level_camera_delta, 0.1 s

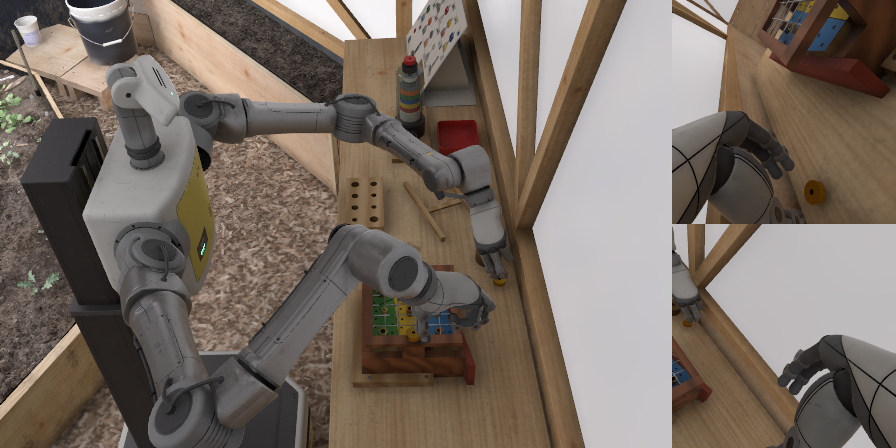R 114 926 731, 0 100 0, 95 0 32, 66, tips 12 10 134, 25 92 135, 7 92 135, -11 43 71. L 276 1203 1121, 38 93 0, 2 0 100, 41, tips 14 -22 134, 26 -79 136, 7 -79 136, -11 -44 71. Base. Camera 1268, -5 69 73, 100 7 0

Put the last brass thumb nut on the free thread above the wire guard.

R500500500500500500501t500500500m500500500r500500500 L503515497500500500501t500500500i500500500m500500500r500500500 B500500500
